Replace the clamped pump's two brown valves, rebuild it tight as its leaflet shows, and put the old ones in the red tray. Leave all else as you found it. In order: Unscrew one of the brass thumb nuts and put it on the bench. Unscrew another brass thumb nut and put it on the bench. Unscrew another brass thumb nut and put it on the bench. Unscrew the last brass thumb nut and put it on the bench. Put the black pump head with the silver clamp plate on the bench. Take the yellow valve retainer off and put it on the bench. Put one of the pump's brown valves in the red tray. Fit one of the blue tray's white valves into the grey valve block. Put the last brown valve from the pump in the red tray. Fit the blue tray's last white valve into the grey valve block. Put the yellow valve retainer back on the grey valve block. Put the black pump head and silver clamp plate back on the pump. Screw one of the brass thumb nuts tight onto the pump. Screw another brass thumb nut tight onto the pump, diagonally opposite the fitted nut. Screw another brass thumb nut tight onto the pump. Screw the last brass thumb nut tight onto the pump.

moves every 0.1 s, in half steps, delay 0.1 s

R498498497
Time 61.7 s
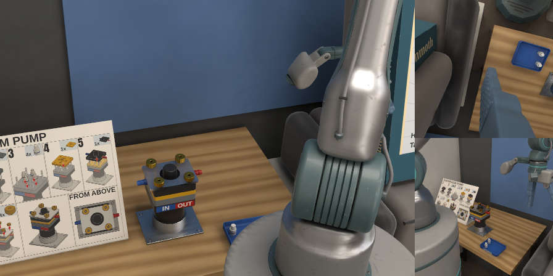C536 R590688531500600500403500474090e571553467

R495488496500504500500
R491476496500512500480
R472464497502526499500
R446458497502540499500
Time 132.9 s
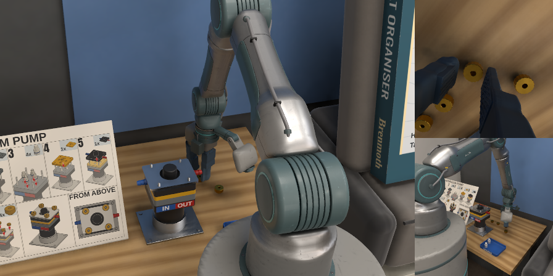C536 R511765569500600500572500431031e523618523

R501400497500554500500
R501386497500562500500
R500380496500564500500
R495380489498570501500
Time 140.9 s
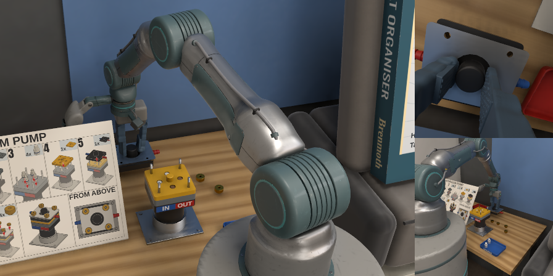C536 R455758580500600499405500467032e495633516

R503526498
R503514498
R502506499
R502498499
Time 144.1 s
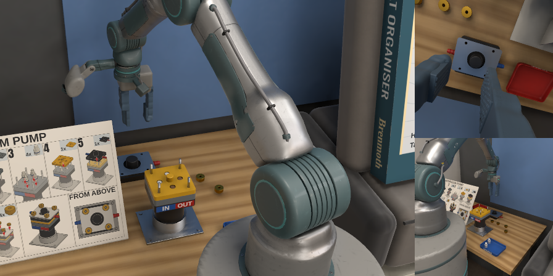C536 R461723570499600501406499467029e502600504

R566488389
R566498389
R566504391
R563510398
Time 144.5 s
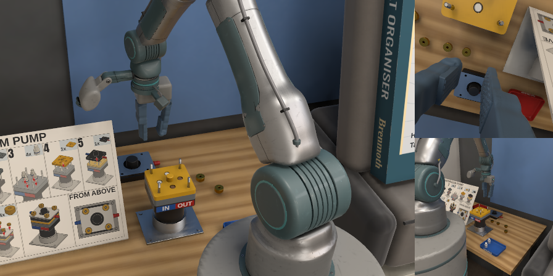C536 R474719547499600501406499467028e509583491

R550514415
R533516443
R518514469
hold
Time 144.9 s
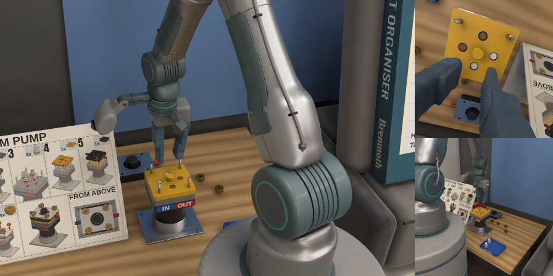C536 R484721530499600501405500467028e513577485

hold
hold
R503498498
hold
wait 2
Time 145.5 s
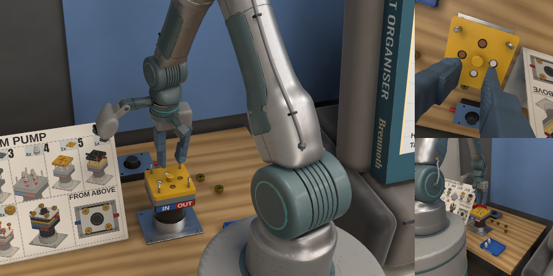C536 R485723529500600500405500467028e513577485

R502498499
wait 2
R504512495
R505526492
R505538490
R504540491
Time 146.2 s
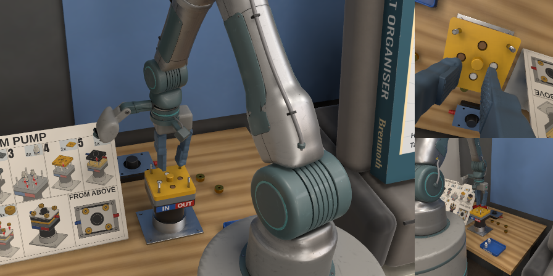C536 R485726528500600500405500467028e512578487

R503534493
R503526498500500500496
R504516500
R506506501
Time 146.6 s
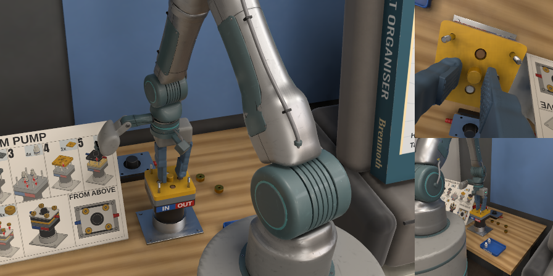C536 R486733527500600500405500467028e509583491

hold
hold
R503498498500500500487
hold
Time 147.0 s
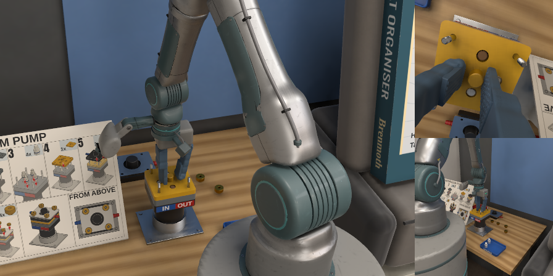C536 R486734527500600500405500467024e509583492

hold
hold
R502498499500500500493
R502498499502500499504
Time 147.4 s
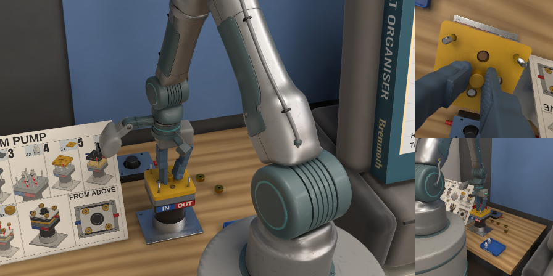C536 R486734527500600500405500467017e509583492

hold
hold
R502500499500500500500
hold
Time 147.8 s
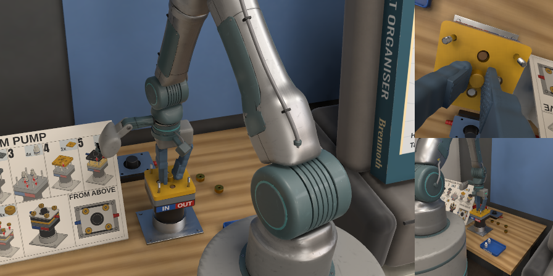C536 R486734527500600500405500467016e509583492

hold
R503486498
R503474498
R501462497
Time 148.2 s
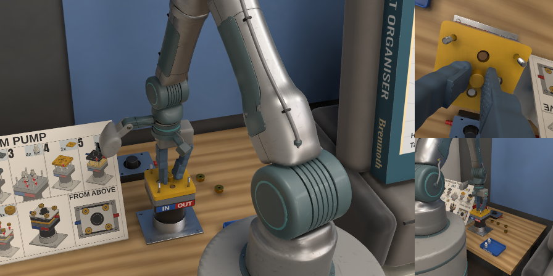C536 R486734527500600500405500467016e509583491

R502456496
R503452498
R504456500
R507466500
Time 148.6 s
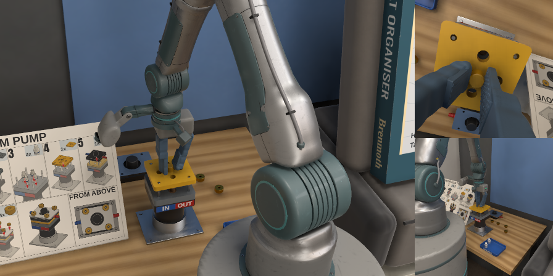C536 R486725527500600500405500467016e513578486

R512476504
R530484514
R553488523
R576492534
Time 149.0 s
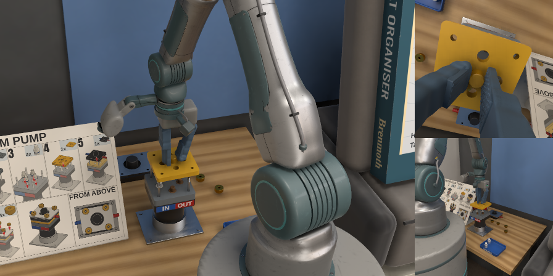C536 R489720529500600500406500467016e516575484

R594494542
R604494547
R611496550
R612502552
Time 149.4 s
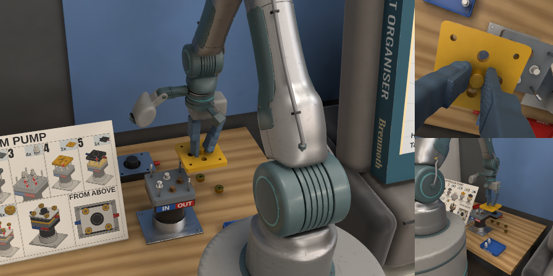C536 R508719538499600500405499467016e526574488

R610508553
R606522551
R601540547
R584562539
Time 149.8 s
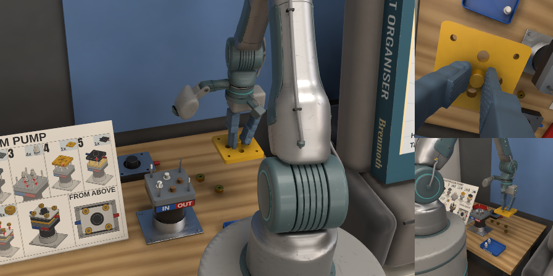C536 R531722549499600499405499467016e538578495

R562582529
R535600518
R515612509
R503612501
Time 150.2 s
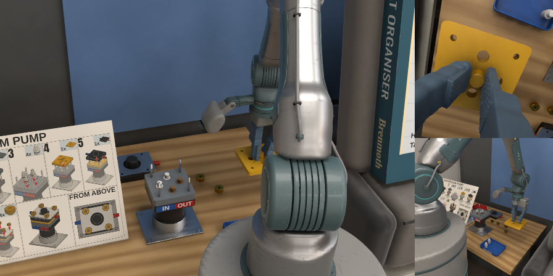C536 R545739556499600499405499467016e546590509

R499604498
R496582498
R496560498
R496540498
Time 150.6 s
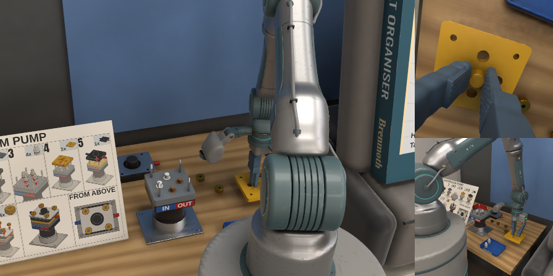C536 R546761556500600499405500467016e546607521

R498528497
R498516497
R499506498
R499500498
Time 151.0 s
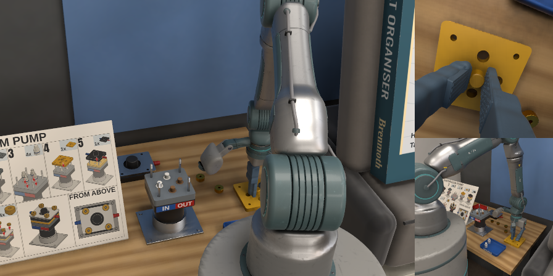C536 R545768556500600500405500467016e546613524

hold
hold
R499500498500498500511
hold
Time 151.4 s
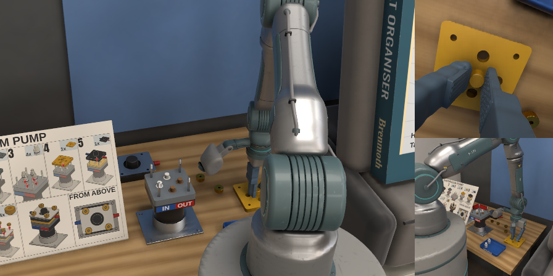C536 R545768556500600500405500467016e546613524

hold
hold
hold
R498496497
R496488498
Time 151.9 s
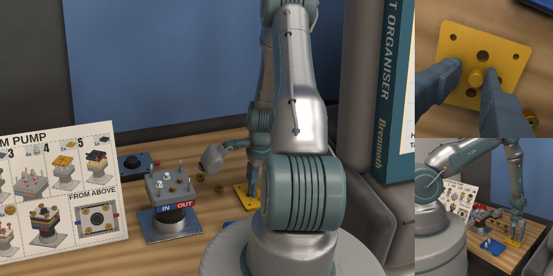C536 R545769556500600500406500467028e546613524

R496476498
R498454497
R500432496
R500408496
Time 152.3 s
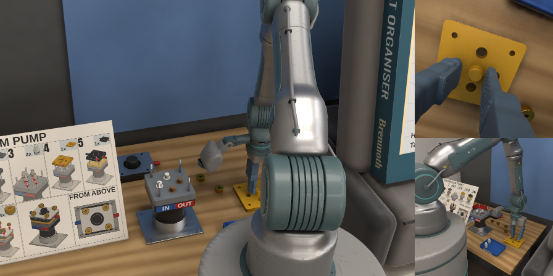C536 R545764556500600500406500467028e546609522

R500390496
R497378495500498500500
R492376491498494501500
R475384483498482504490
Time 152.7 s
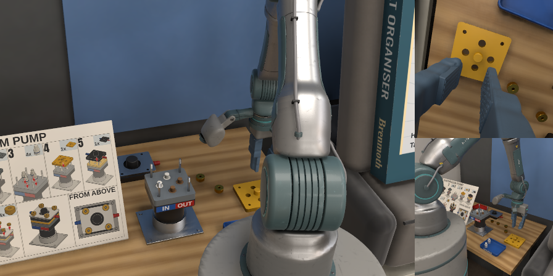C536 R545742556500600501406500466028e546592510

R453400471494464506500
R430426457492444510500
R408456442489428512500
R397480433484418512500
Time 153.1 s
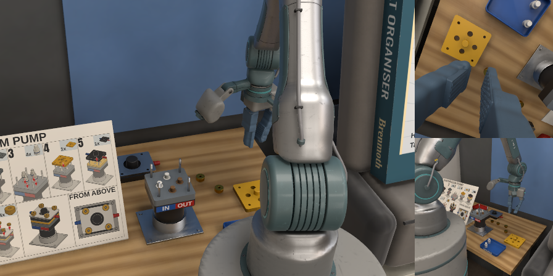C536 R536721550495600497417495444018e542578496

R393494429481412512500
R393498429480412510500
R394498430479412508500
R399500432479416504500
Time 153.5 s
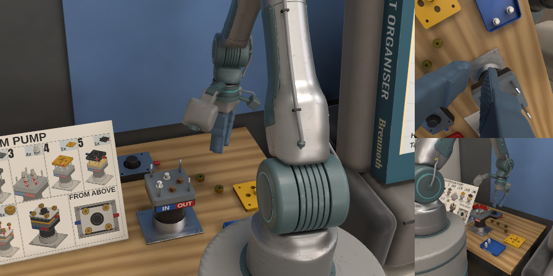C536 R514718537494598482466481408018e531577493

R410506437481422500500
R427514449484436501500
R451522465488456500500
R474532478493476500500
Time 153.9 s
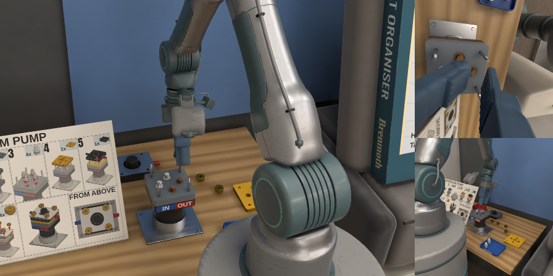C536 R495720524508595469521469407018e516581493

R492540491498490501500
R499540498
R502532499
R502520499
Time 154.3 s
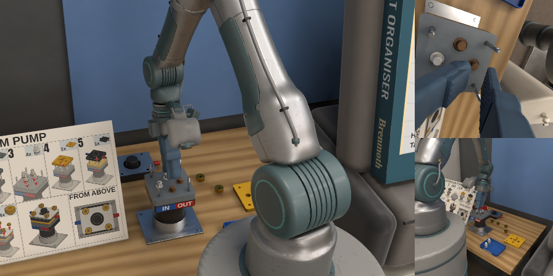C536 R491728521511594468531466411018e510587496

hold
hold
R503498498500500500500
hold
R502502496
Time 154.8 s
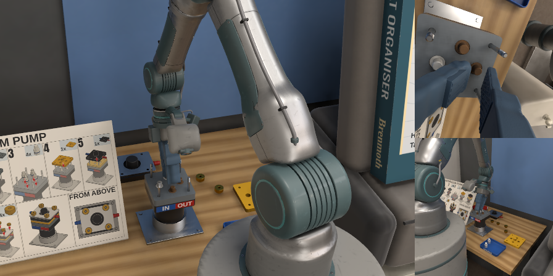C536 R491731521511594468531466411018e509589498

R501508494
R503516493
R503520493
R505518492
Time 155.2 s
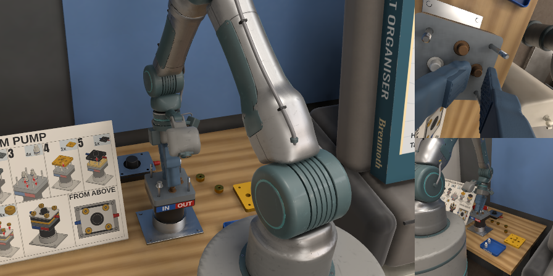C536 R491733521511594468531466411018e509590498

R505514492
R503510493500500500496
R502508496
R502504499
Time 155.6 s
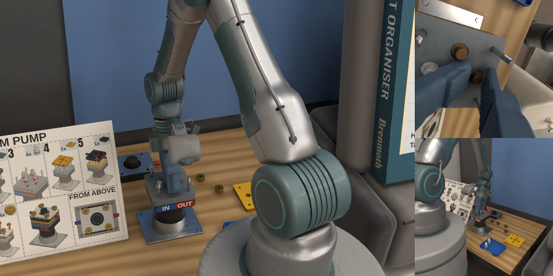C536 R492737520511594468531466411018e508592500

R503504498
hold
hold
hold
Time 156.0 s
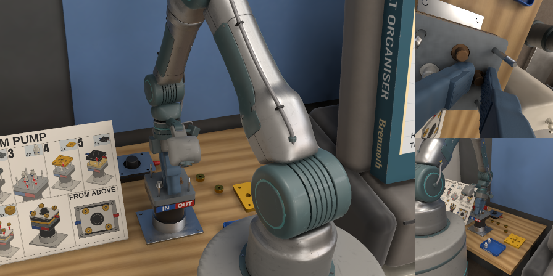C536 R491738520511594468531466411013e507592500

R502500496500500500496
hold
R502500496500500500497
hold
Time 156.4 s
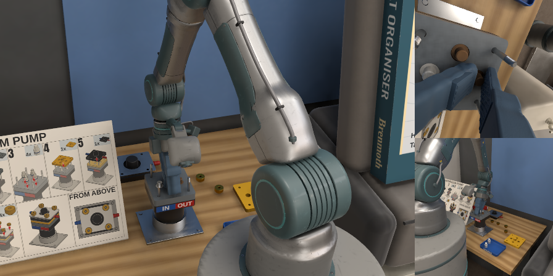C536 R491738520511594468531466411010e507592500

hold
hold
R502486499
R503470498
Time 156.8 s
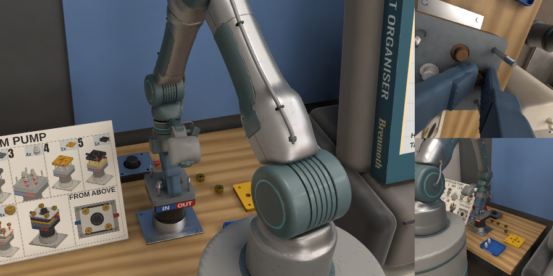C536 R492737520511594468531466411010e507592500

R503454498
R502440496
R502416499
R500394500500502500500
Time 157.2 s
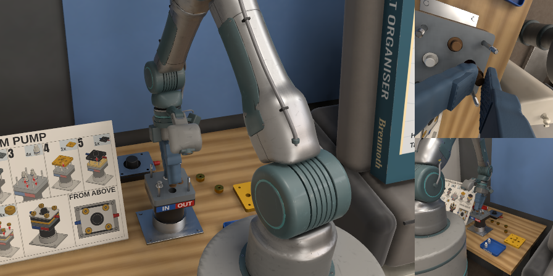C536 R491727519511594468531466411010e510587496

R493384504500506500500
R481386515499514498500
R455404534497528499500
R429426553497544499500
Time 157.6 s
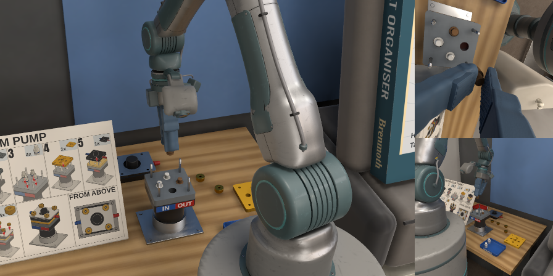C536 R488703522509594468524466409010e516575485

R411450569498554501500
R403470574498560501500
R401486575498562501500
R399494576501562502500
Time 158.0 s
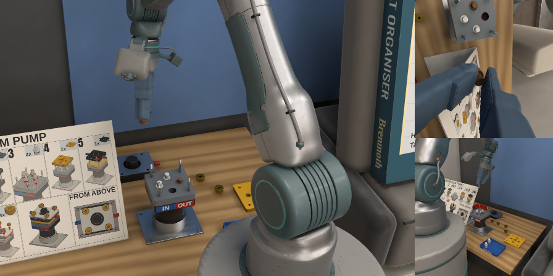C536 R469694537496594465486465407010e513579489

R399498576502562503500
R399498576502562503500
R398502577500562504500
R399508579500564504500
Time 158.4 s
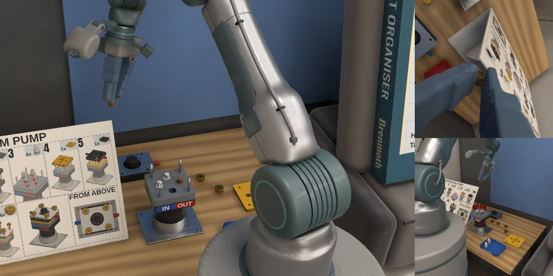C536 R448694553481594471447465423010e507590497

R403522579502562503500
R407538574502558503500
R420564563502550503500
R435588554502542503500
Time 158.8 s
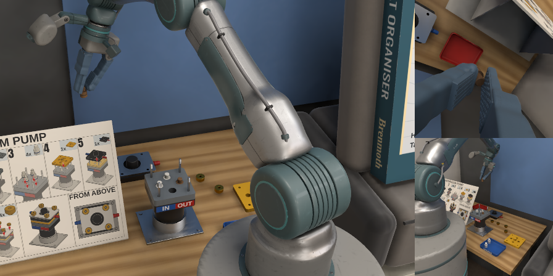C536 R427700569471594481420465452010e498605505

R454606539502532503500
R470616524502520503500
R486622511504510502500
R495624503
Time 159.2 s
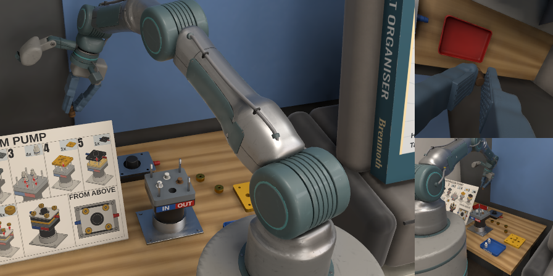C536 R418723577467593487412465469010e491625511

R502626499
R502624499
R503610498
R503590498
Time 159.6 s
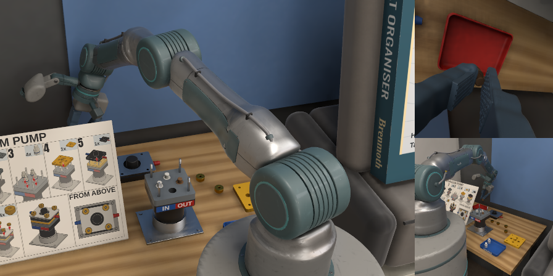C536 R418749577467594488412465469010e489642515

R503562498
R503538498
R503514498
R502502496
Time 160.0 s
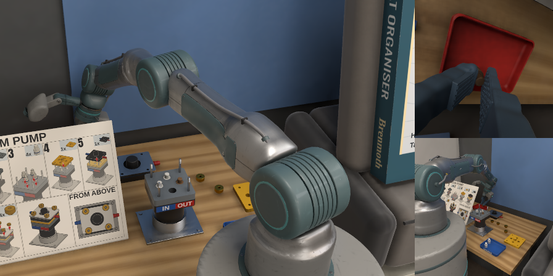C536 R418761577467594488412465469010e488654515

hold
hold
R503496498
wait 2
R505494497
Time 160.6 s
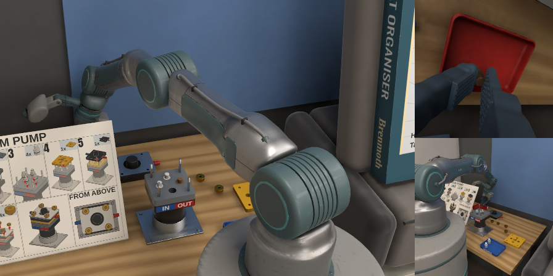C536 R418761577466593488412465469010e488655515

hold
hold
hold
R502504499
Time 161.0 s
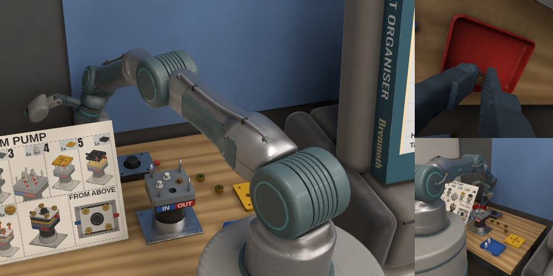C536 R418761577467593488412465469010e488654515

R502512496
R504518495
R503516498
R503510498
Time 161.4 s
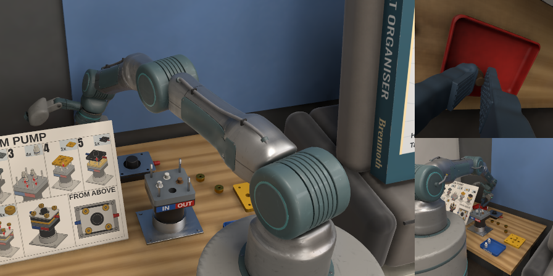C536 R418765577467594488412465469010e488657515

R503506498
hold
hold
hold
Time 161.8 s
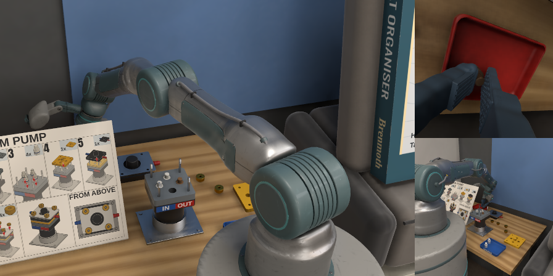C536 R418766577467594488412465469010e488660515

hold
R502496496500500500508
hold
hold
hold
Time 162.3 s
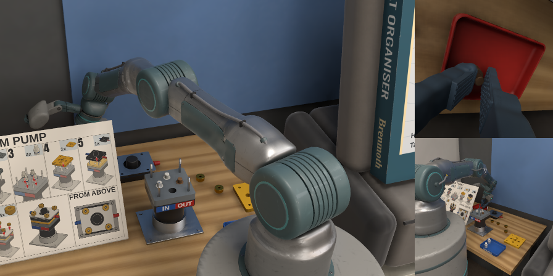C536 R418766577467594488412465469018e488660515

hold
R502494496
R500490496
R500480496
R502466496
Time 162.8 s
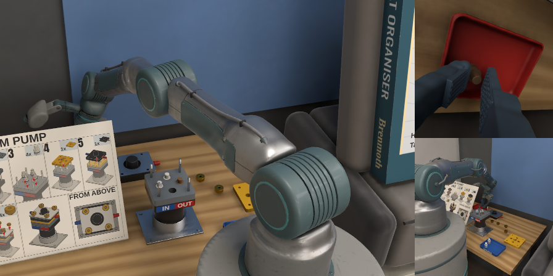C536 R417765577467594488412465469018e488660515

R505450497
R505436497500496500500
R504410495500492500500
R506390494500490500500
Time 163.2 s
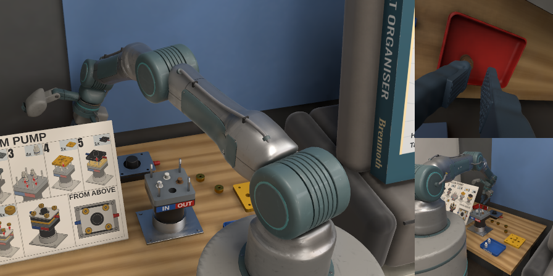C536 R417755577467594488412465467018e488651515

R513376491500488500500
R528380484499486498500
R554394473499484498500
R580416458497482499500
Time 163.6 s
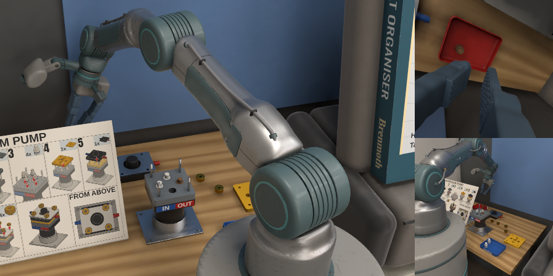C536 R421730575468594485416465460018e490631513

R600440448498482501500
R610462442499484498500
R613480439499486498500
R616490440499486498500
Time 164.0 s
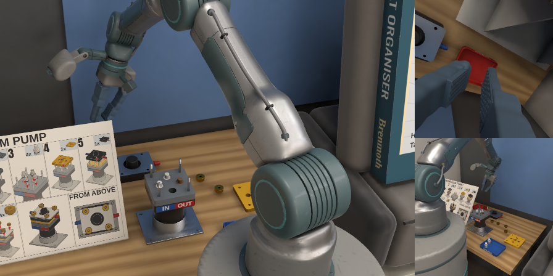C536 R441719564470594482421465450018e501607508

R617496442499486498500
R616498440498488497500
R616500440496488498500
R616500440499486498500
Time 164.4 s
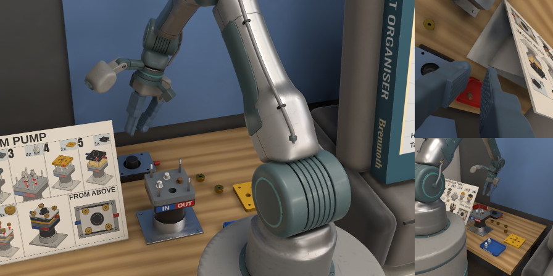C536 R468718551472594479427465442018e515590502

R617500442499486498500
R616500440498488497500
R616502440498488497500
R616504440499486498500
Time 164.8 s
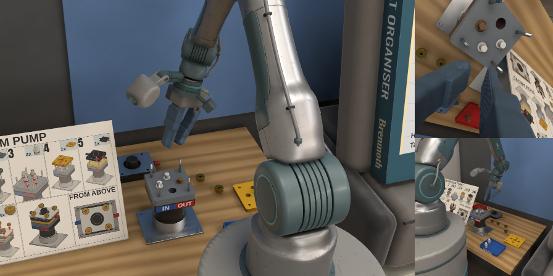C536 R490718540474594477431465436018e524583498

R615512443499486498500
R611526443499486498500
R603548446499484498500
R593568452500482496500
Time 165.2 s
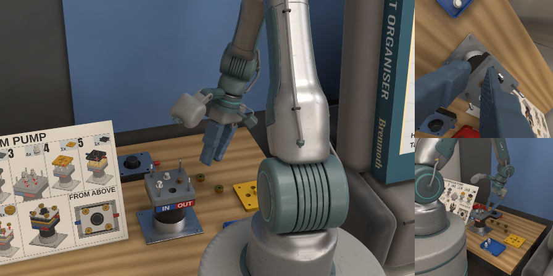C536 R513722528476594474439465429018e535579496

R575588461500482496500
R557604471499484498500
R538610481499486498500
R523602488501488497500
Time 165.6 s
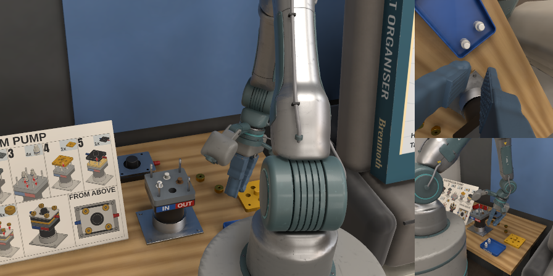C536 R528742521479593471448465423018e542588507

R509576492503492498500
R503548493502494499500
R501522497
hold
